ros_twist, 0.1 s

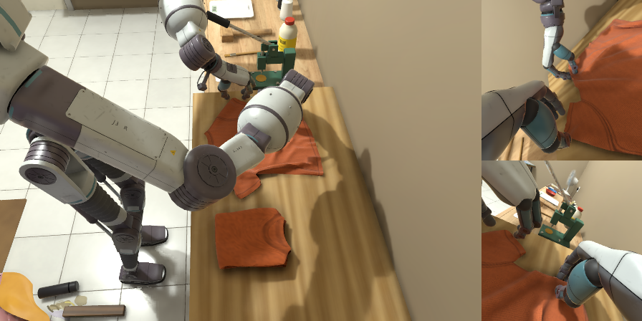R 655 151 20, 0 0 -100, 26 97 0, 13, tips 22 44 151, 30 75 154, 6 79 154. L 485 227 48, 0 26 -97, -100 -8 -2, 40, tips 21 -27 153, 30 -88 155, 6 -88 154. Base. Camera 437 -731 922, 4 60 -80, 100 -7 0

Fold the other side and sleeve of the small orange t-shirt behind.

right_twist: {linear: {x: 0.000, y: 0.000, z: 0.000}, angular: {x: 0.00, y: 0.00, z: 0.00}}
right_gripper: {position: 0.022}
right_thumb: {thumb_x: 0.000, thumb_y: -0.012, thumb_z: 0.010}
right_index: {index_x: 0.000, index_y: 0.017, index_z: 0.008}
right_middle: {middle_x: 0.000, middle_y: 0.000, middle_z: 0.000}
left_twist: {linear: {x: 0.000, y: 0.000, z: 0.000}, angular: {x: 0.00, y: 0.00, z: 0.00}}
left_gripper: {position: 0.040}
left_thumb: {thumb_x: 0.000, thumb_y: 0.000, thumb_z: 0.000}
left_index: {index_x: 0.000, index_y: 0.000, index_z: 0.000}
left_middle: {middle_x: 0.000, middle_y: 0.000, middle_z: 0.000}
cmd_vel: {linear: {x: 0.000, y: 0.000}, angular: {z: 0.00}}
